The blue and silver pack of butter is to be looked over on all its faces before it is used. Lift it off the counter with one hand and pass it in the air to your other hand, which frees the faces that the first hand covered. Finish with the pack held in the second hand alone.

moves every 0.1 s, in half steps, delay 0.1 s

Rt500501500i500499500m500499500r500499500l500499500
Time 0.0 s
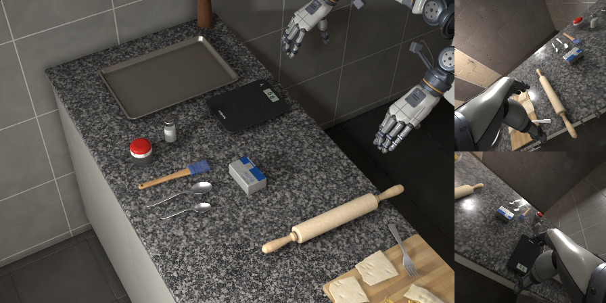C547 R555802626501600500412501452096t515488623i521606624m504606625r487607622l472604602e606785690 L600795535500600501587500548096t515512623i521394624m504394625r487393622l472396602e664765494

R494502491t500503501r500496500l500497502e496498499
R487504480t500513503i500492502m500494500e483500488
R482506475498502500500t500502501i500498501m500496500
R477508470m500498500
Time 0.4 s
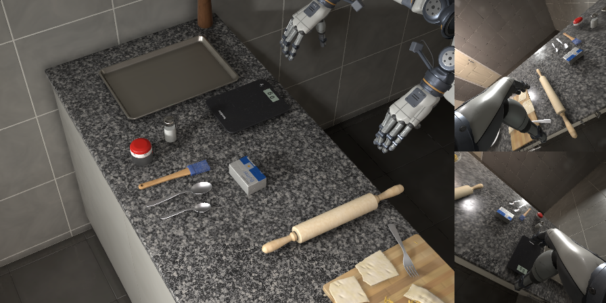C547 R553803624501600500412501452091t515495625i521601626m504602625r488603622l472602604e605785689 L600795535500600501587500548096t515512623i521394624m504394625r487393622l472396602e664764494

R464516451496504501500
R449524428
R441534413496504501500
R441538413497504503500
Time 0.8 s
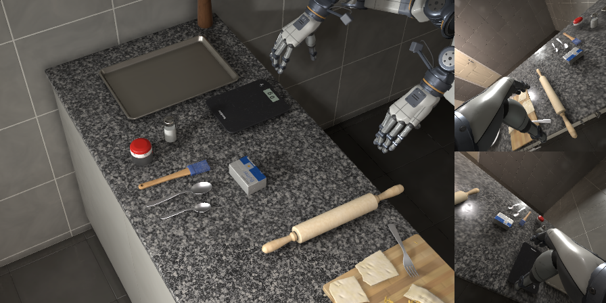C547 R544807611501600498411500454095t515492624i521602625m504602625r487603622l472601604e594794677 L600795535500600501587500549096t515512623i521394624m504394625r487393622l472396602e664764494

R442542419495504503500
R443548421495504503500
R445552422495504503500
R446556424495504503500
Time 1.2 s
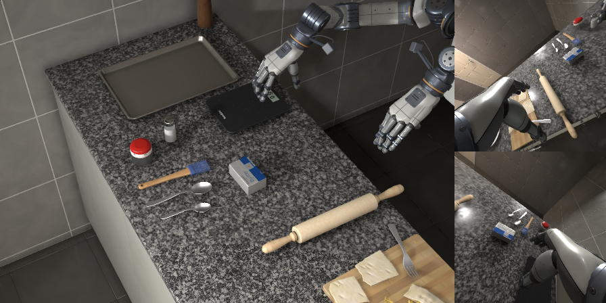C547 R532817593499600495410497457095t515492624i521602625m504602625r487603622l472601604e586800659 L600795535500600501587500549096t515512623i521394624m504394625r487393622l472396602e664764494

R446560426494504501500
R446564426496504501500
R449568430497504503500
R449570432495506503500e493498434
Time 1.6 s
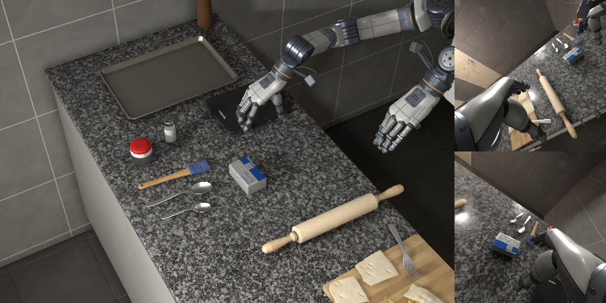C547 R521829577499600493409496459095t515492624i521602625m504602625r487603622l472601604e583803644 L600795535500600501587500548096t515512623i521394624m504394625r487393622l472396602e663764494

R455566438e496492437
R459558448494504501500e496486439
R471546462
R478532476
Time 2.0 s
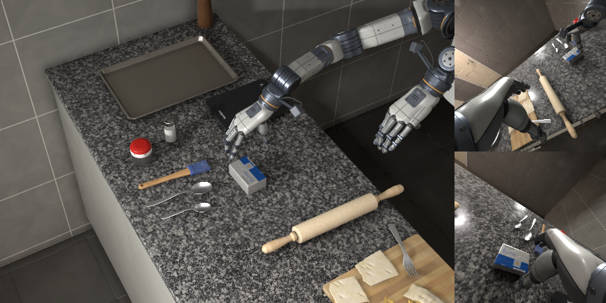C547 R512843564498600491408494461095t515492624i521602625m504602625r487603622l472601604e582801629 L600795535500600501587500548096t515512623i521394624m504394625r487393622l472396602e663765494

R489520488498502502500
R495510497
hold
hold
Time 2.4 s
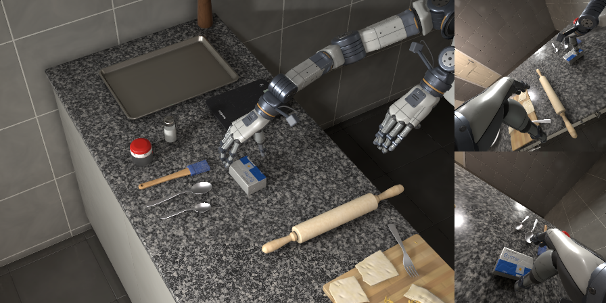C547 R510846561497599490408493462095t515492624i521602625m504602625r487603622l472601604e583800623 L600795535500600501587500548096t515512623i521394624m504394625r487393622l472396602e663765494

hold
R500500500
R502510500
R503534495498502498500
R505552495498504498500
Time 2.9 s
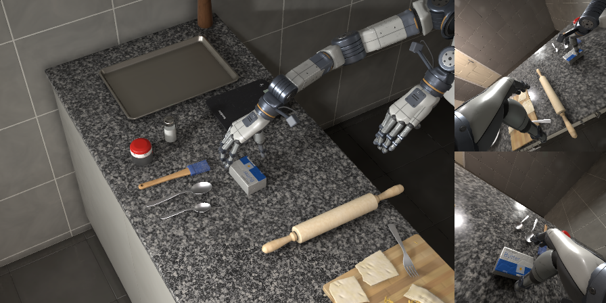C547 R510847561497599490408493462095t515492624i521602625m504602625r487603622l472601604e583801623 L600795535500600501587500548096t515512623i521394624m504394625r487393622l472396602e664765494

R503556495
R502546498t500511500i500491500m500489500r500490500l501492504e504504489
R500534500t500512500i500490500m500488500r500488500l501491504
R500518500t500511500i500490499m500488500r500489500l500490504
